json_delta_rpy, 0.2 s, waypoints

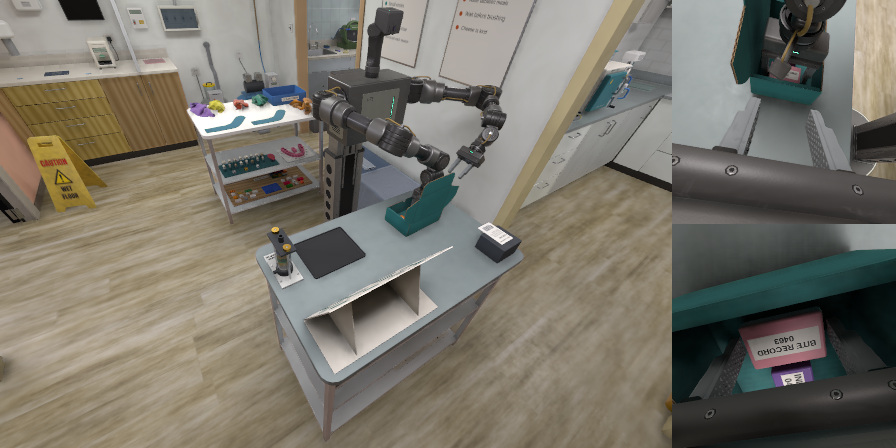R 496 17 836, 0 0 -100, 100 2 0, 84. L 502 182 1013, 1 -74 -67, -100 -2 0, 48. Base. Camera 1120 -905 1659, -61 43 -66, 54 84 4

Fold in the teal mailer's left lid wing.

{"right": {"position": {"x": -5.5, "y": -8.4, "z": 80.0}, "rotation": {"roll": 0.1, "pitch": 0.0, "yaw": 0.0}}, "left": {"position": {"x": 44.4, "y": -5.1, "z": -10.0}, "rotation": {"roll": -18.8, "pitch": 0.0, "yaw": 0.4}, "grip": 0.46}, "base": {"forward": 0.1, "left": 0.0, "turn_left": 0.0}}
